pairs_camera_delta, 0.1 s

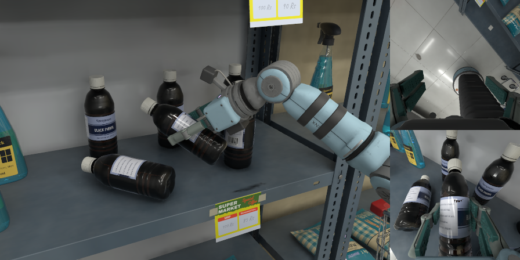R -23 2 708, -70 36 62, 45 -45 77, 54. L -275 362 81, -1 92 38, 34 -36 87, 120. Camera 372, 1 -92 -38

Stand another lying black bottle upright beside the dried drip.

R: position x=-2 y=-13 z=-12 rotation rx=+4.4 ry=-6.7 rz=+5.9 grip=-18 | L: position x=+0 y=+0 z=-1 rotation rx=+0.0 ry=+0.0 rz=+0.1
